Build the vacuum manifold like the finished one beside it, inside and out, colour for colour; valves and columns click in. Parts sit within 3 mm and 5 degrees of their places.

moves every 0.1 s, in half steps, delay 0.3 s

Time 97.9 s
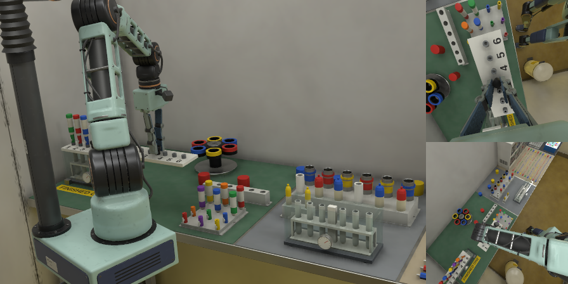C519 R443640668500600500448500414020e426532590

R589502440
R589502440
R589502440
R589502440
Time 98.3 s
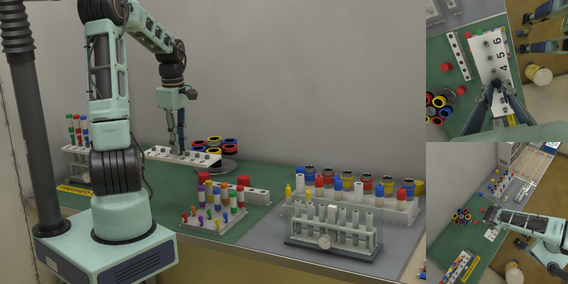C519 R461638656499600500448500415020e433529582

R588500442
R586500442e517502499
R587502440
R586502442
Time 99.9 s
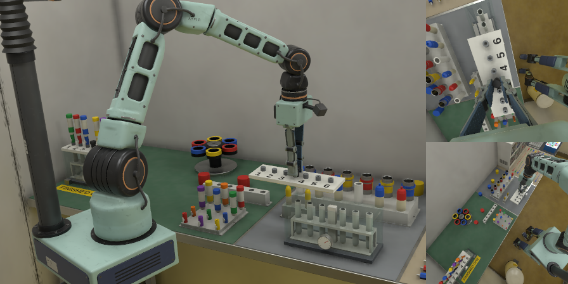C519 R541641605499600500447500415020e463535584

R538522474
R521530486
R508532494
R500520500
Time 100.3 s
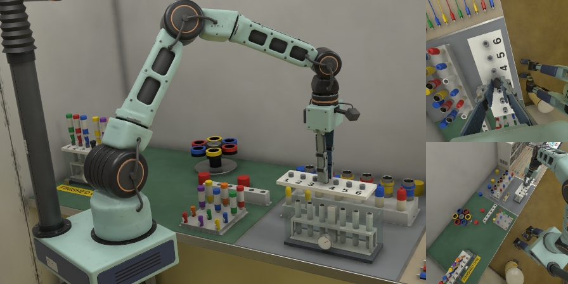C519 R557642594499600500446500416020e475541585

R499506502
hold
R500498500
hold
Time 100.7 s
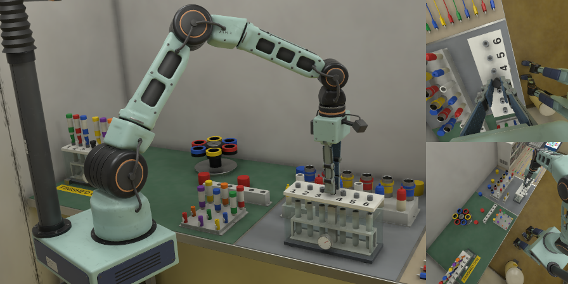C519 R560649592500600500446500416020e479544586

hold
R498504499
R496510501500498500500
R497516501
R498518499
R498516499499500502500
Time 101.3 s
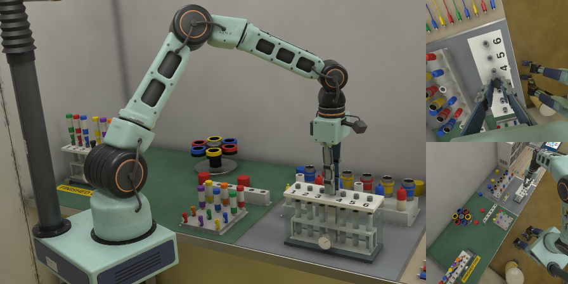C519 R560649592500600500447500416020e479544586

R500512500
hold
hold
hold
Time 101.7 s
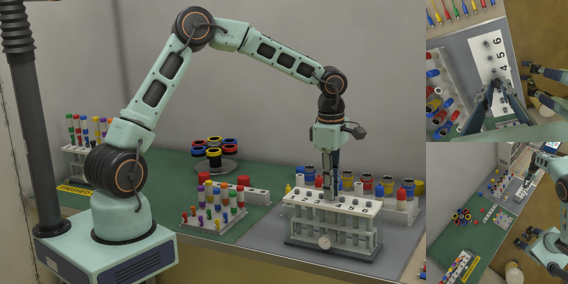C519 R559653593499600500447499415020e480545586

R500500500500500500515
hold
hold
hold
hold
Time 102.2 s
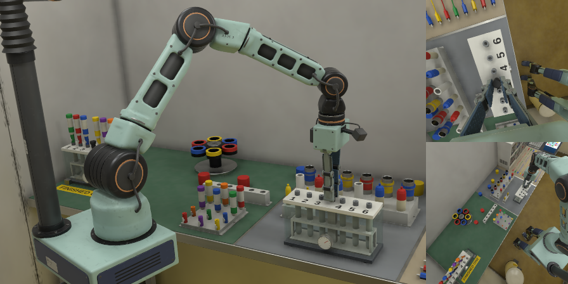C519 R559654593499600499447499415022e481546587

hold
R500490500
R498478499e489494501
R498458499e484488499
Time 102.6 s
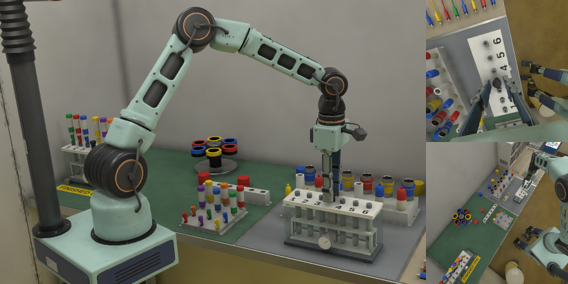C519 R559654593499600499447499415035e481546587

R495446503500500500495
R487452508
R477466513500498500500
R477482513500490500500
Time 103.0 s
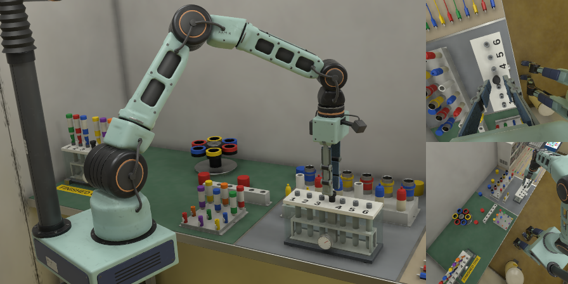C519 R559647593500600499447499415035e479544586

R480494510500480500500
R472502514499474502500
R458506524499472502500
R448510531500468500500
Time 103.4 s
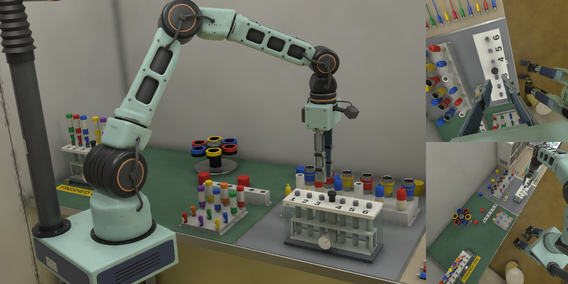C519 R555640595500600500452500412030e473540585

R441512533500464500500
R436512534500462500500
R436512536502464501500
R438510535501464503500
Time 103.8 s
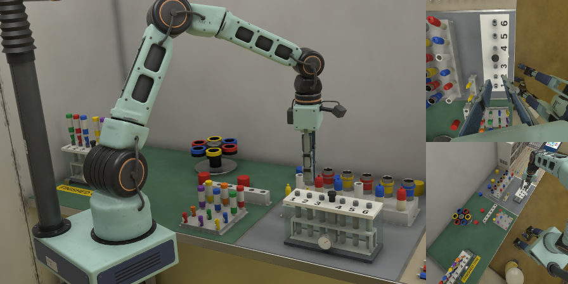C519 R545642600500600499473499404030e468537583

R438510535499464502500
R438512535500464500500
R438512537500464500500
R438512535499464502500
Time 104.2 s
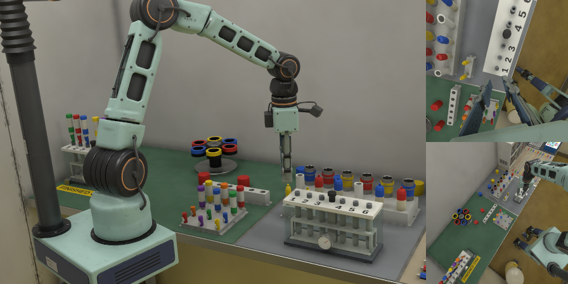C519 R531645608500600500502500400030e460532580

R438512535499464502500
R439512533502466501500
R438510535502466501500
R438510535500464500500
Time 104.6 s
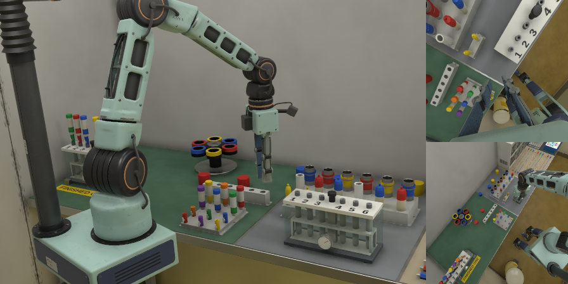C519 R517647616500600499529499404030e454530578

R438512535499464502500
R438512535499464502500
R438512537500464500500
R438512535502464501500
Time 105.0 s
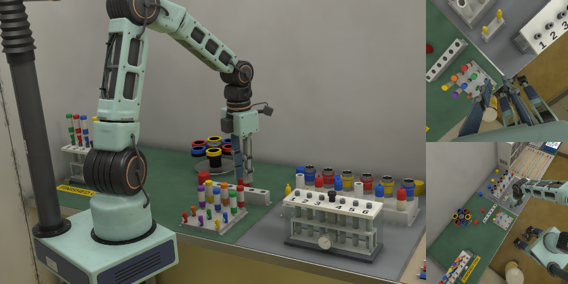C519 R503650623501600500554499416030e449528576

R438512535501464503500
R438510535499464502500
R438512535500464500500
R443512534502464501500
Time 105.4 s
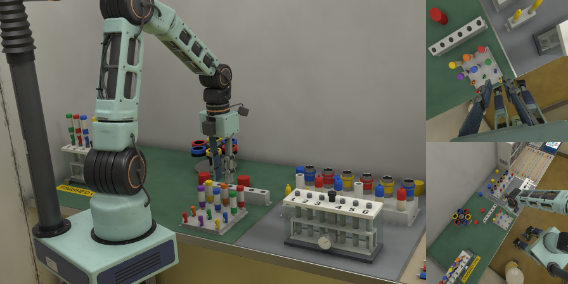C519 R489653631500600500575500434030e446528577

R451510528502464501500
R462510521499466502500
R472512516499470502500
R472522516502478501500
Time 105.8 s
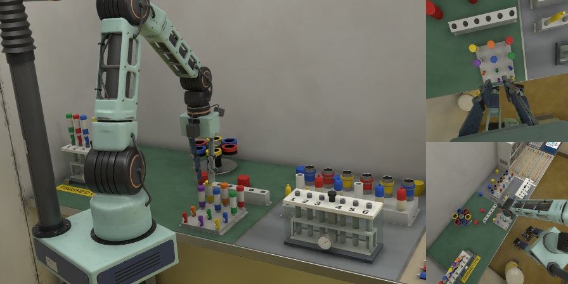C519 R476655638500600500590500457030e444528579

R467536519502488501500
R469552517500494500500e495518542
R479562514
R489556507
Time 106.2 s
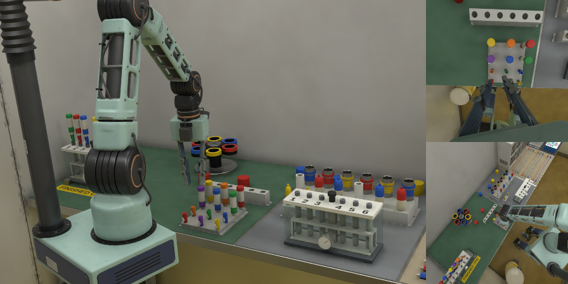C519 R468659642500600500597500476030e443529582

R496542501
R500522500
R500506500
hold
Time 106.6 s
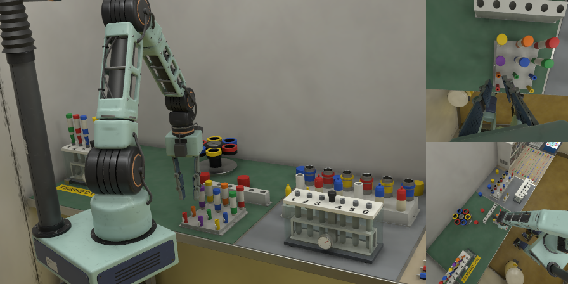C519 R464671644500600500598500478030e443533591

hold
R500500500
hold
hold
R504504501
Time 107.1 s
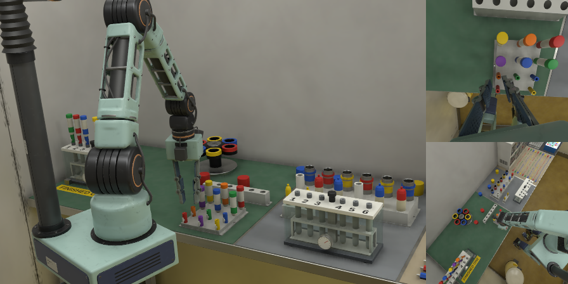C519 R464673644500600500597500478030e444535593

R508508502500502500500
R508518502
R508526501
R506526502
R502522501
R500514500
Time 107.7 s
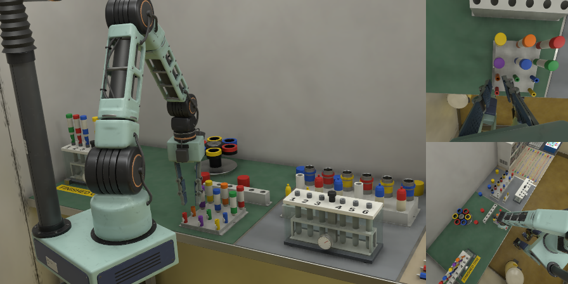C519 R465675645500600500597500477030e445536595

hold
hold
R500500500500500500470
hold
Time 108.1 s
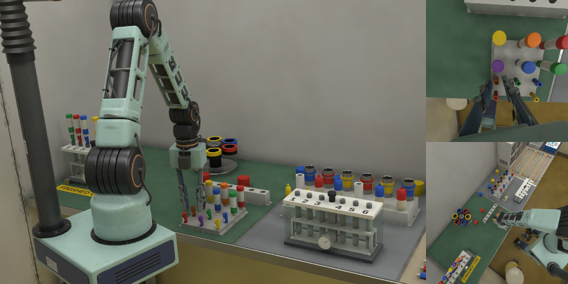C519 R466680645500600500597500477030e446538598

hold
hold
hold
hold
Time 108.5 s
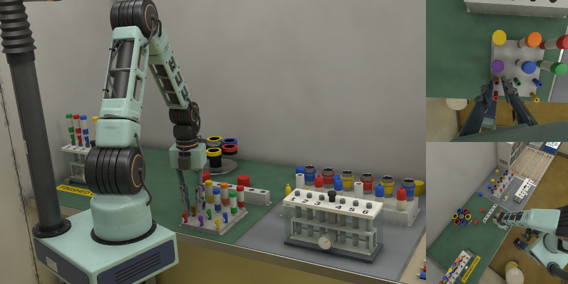C519 R466680645500600500597500477024e446538598

hold
hold
R500490500
R500476500
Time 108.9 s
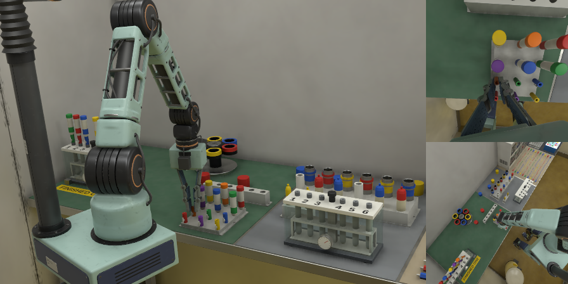C519 R466680645500600500597500477012e446538598

R500454500
R502434501
R511416493
R521408486
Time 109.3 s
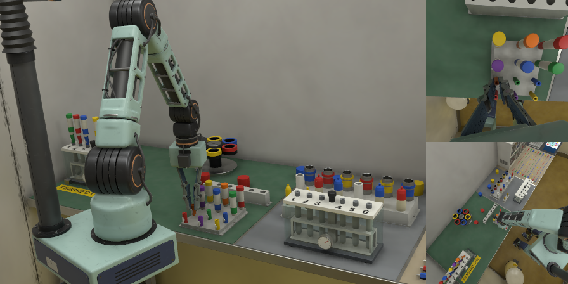C519 R466678645500600500597500477011e446537596

R540412475
R557426466
R575448457
R586464450
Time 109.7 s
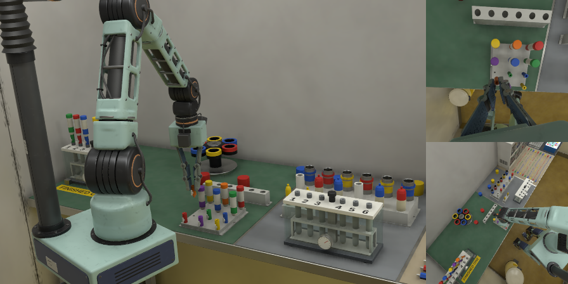C519 R468660643500600500597500477011e443530584

R589476447
R591482445
R591486445
R591486445
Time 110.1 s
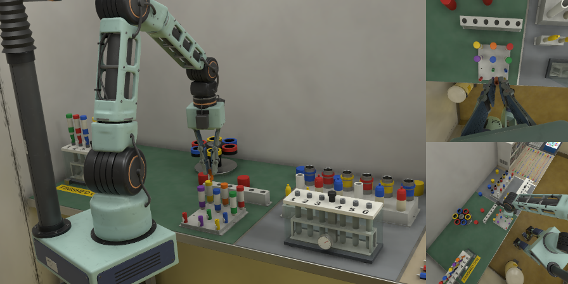C519 R484647634500600500597500477011e445527574

R593486446500500500500
R591486447
R591484445
R593484446
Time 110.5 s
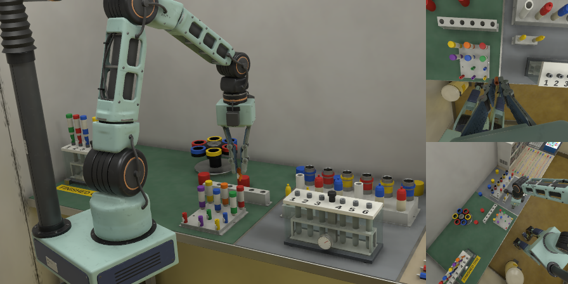C519 R505644623500600500597500477011e449527572

R593484446
R593486446e542518512
R591486445499498497500e544520512
R591484445
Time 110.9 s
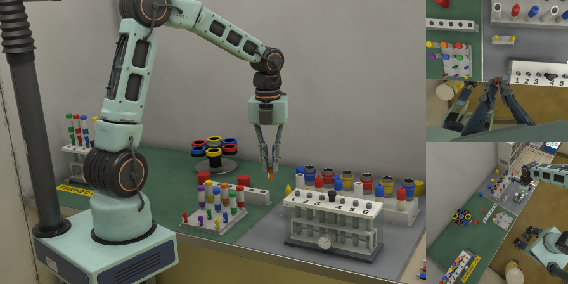C519 R523641612499600500597501477011e457529573

R591484445
R591486445
R591486445
R590486449
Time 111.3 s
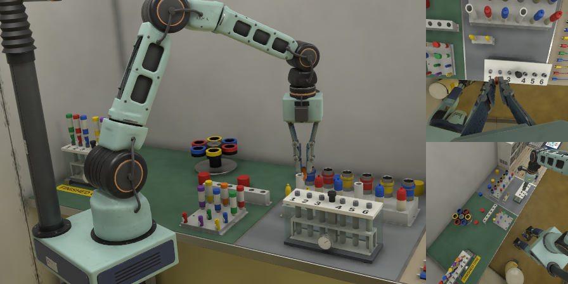C519 R546637599500600500598500478011e468534575

R582490453
R570500460
R552520470501498498500
R534536479
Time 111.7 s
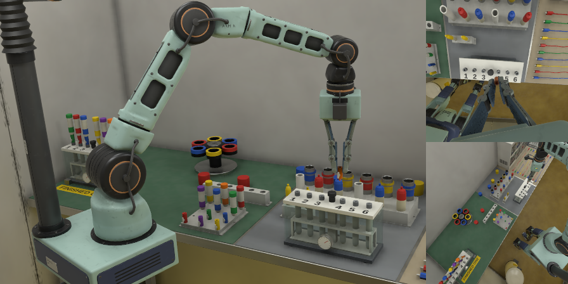C519 R567633587500600500598500478011e482542574

R518542489
R508536496
R501522498
R500508500
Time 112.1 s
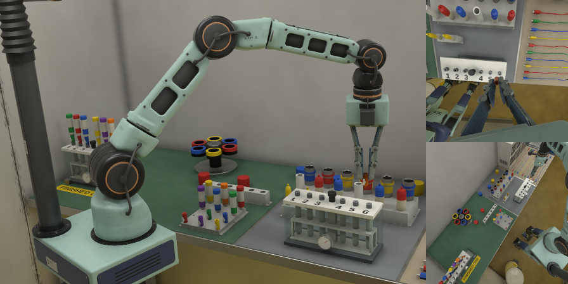C519 R579637580500600500598500479011e493549572

hold
hold
hold
R501506498
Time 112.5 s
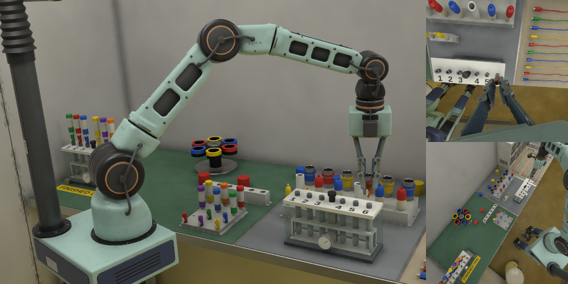C519 R580643580500600500598500479011e494551572

R501512498
R501516498501502498500
R503518499
R502518501
R500520500
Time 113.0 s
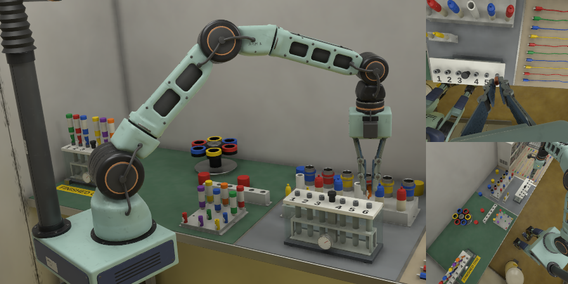C519 R580644580500600500598500479011e495551572

R500520500
R500520500
R500526500
R500530500
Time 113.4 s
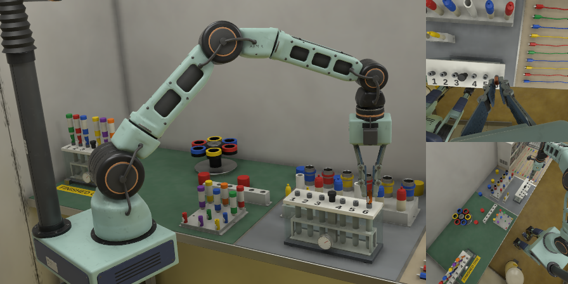C519 R580648579501600500598499478011e495552573

R500532500
R500534500
hold
hold
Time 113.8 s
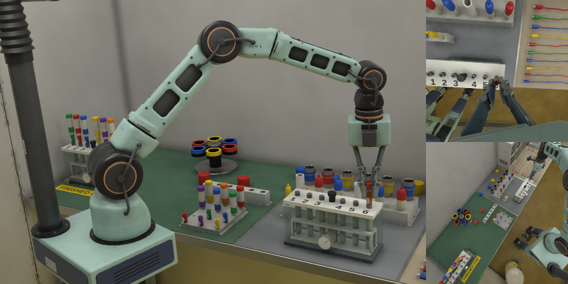C519 R580648579502600501598498478011e495552573

R500520500
R500508500
R500500500
R500494500
R500492500
R500494500
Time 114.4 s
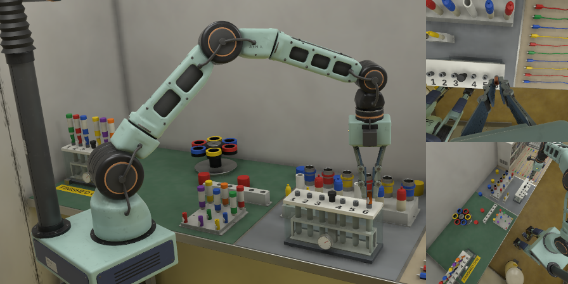C519 R580648579502600500598499478011e495552572

Re499500510
hold
hold
hold
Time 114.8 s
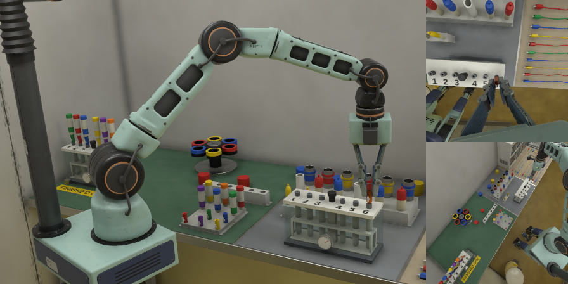C519 R580647579501600500598499478011e495552572

R500496500
R500490500
R500484500
R500482500
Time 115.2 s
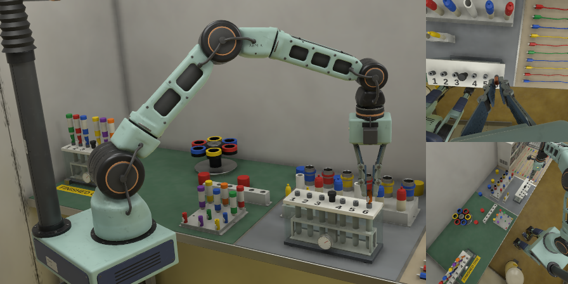C519 R580647579501600500598499478011e495552574

R500488500
R500494500
hold
hold
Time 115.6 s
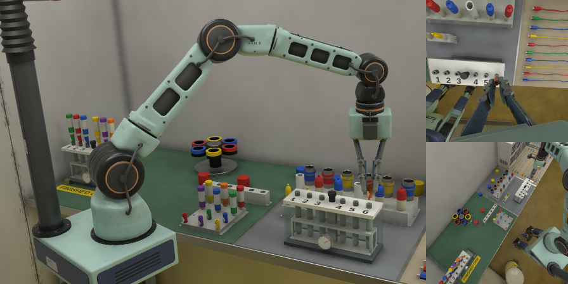C519 R580644579501600500598499478011e494551573

hold
R500504500
R502510501498498499500
R502514501
R500516500
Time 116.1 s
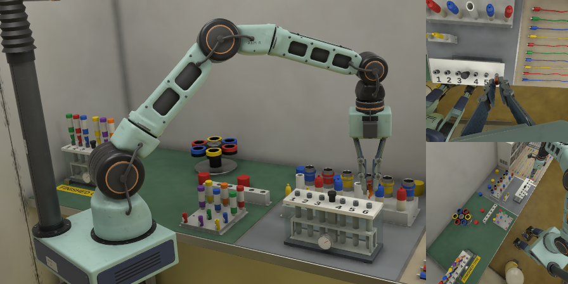C519 R580643579501600500598499478011e494551573

R500518500
R500518500
R500520500
R500522500
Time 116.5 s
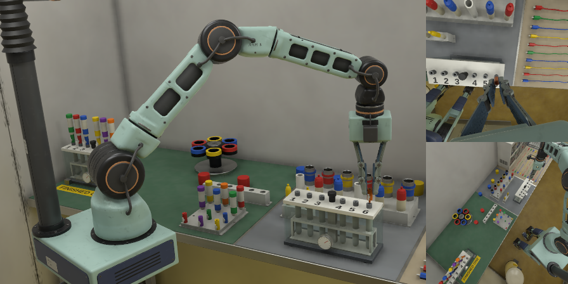C519 R580646579502600499598498479011e495551574

R500526500
R500532500
R500536500
hold
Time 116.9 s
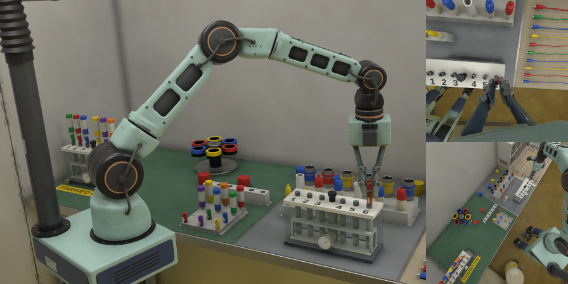C519 R580648579502600500598498479011e495552574

R500538500
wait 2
R500522500
R500508500
R500500500
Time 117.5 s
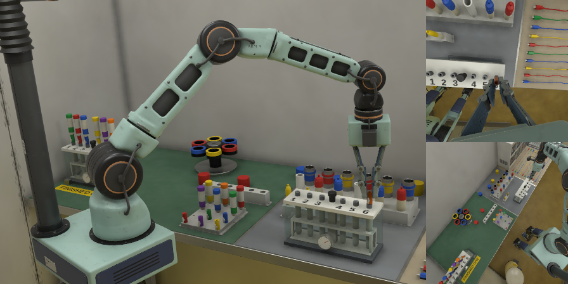C519 R580648579503600500598497479011e495552574

R500494500
R500492500
hold
hold
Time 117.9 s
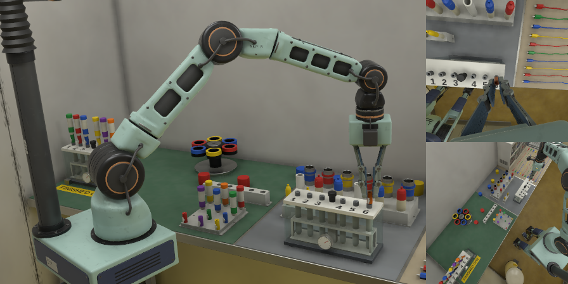C519 R580648579501600499598498479011e495552574

hold
R500504500
R500506500500500500510
R500506500500500500508
hold
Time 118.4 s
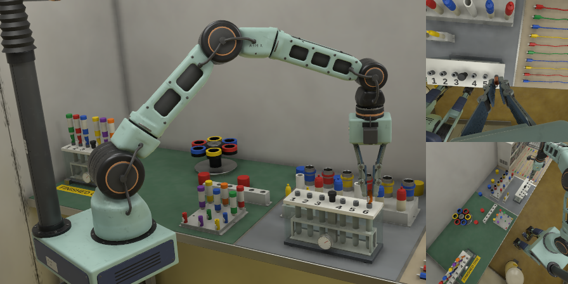C519 R580647579501600499598498479011e495552574

hold
R500498500
R500492500
R500484500
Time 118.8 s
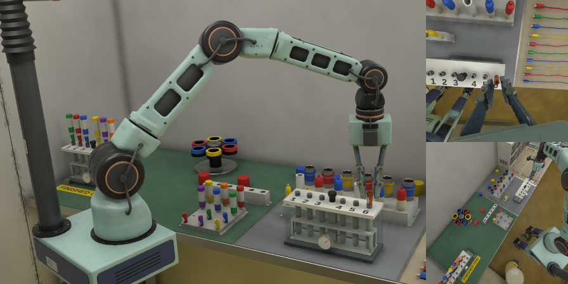C519 R580648579501600499598498479020e495552574

R500480500
R500482500
R500490500
hold
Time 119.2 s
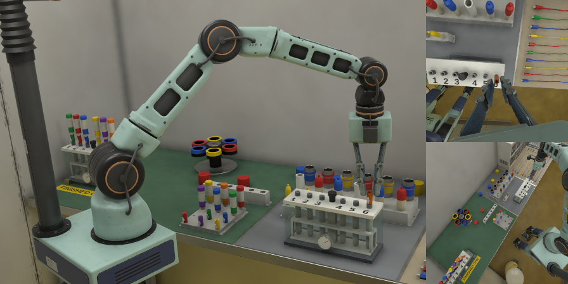C519 R580646579502600499598498479020e495551573

hold
R500500500500500500480
hold
hold
hold
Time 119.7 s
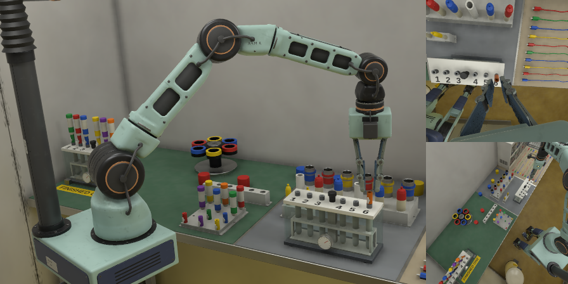C519 R580644579501600499598498479020e494551573

hold
hold
R500504500
R500512500
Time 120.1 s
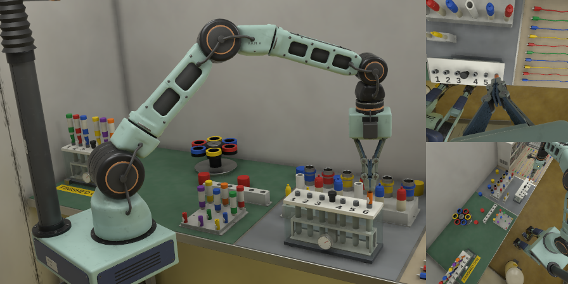C519 R580644579501600499598498479000e494551573

R500520500
R500524500
R500522500
R500526500
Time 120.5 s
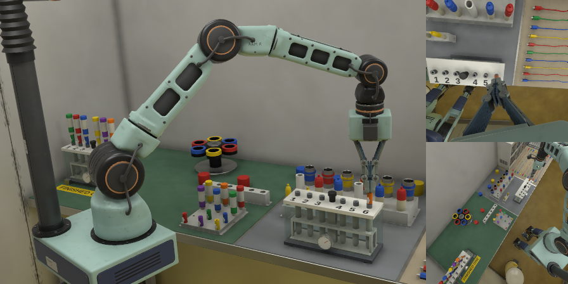C519 R580645579502600499598498479000e494551573

R500530500
R500532500
hold
hold
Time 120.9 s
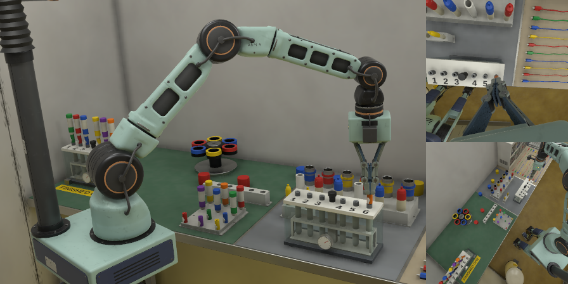C519 R580646579503600500598497479000e495551573

R499522502
R499510502
R500498500
R500486500501500503514
R500484500
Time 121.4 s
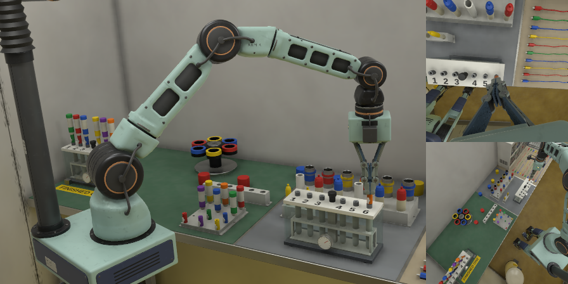C519 R580646579502600500598498479000e495551573

hold
hold
R500502500
R498506499
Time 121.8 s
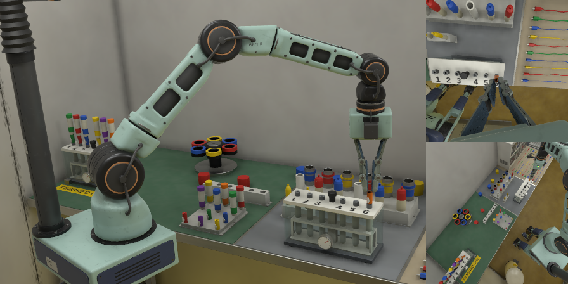C519 R580644579501600500598499479015e495551573

R500512500
R500518500
R500520500
R500514500
